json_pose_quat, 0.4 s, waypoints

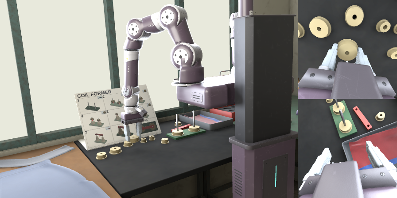R 338 -164 149, 6 68 -73, 99 -11 -2, 93. L 291 354 64, 2 2 -100, 9 -100 -1, 49. Base. Camera -832 747 460, 90 -39 -18, -41 -91 -7
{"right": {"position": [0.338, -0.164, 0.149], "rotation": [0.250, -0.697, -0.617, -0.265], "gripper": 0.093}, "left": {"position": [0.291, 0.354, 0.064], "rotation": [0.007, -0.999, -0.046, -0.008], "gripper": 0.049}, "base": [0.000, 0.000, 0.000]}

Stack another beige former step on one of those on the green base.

{"left": {"position": [0.296, 0.330, 0.130], "rotation": [0.003, -0.999, -0.046, -0.007], "gripper": 0.039}}
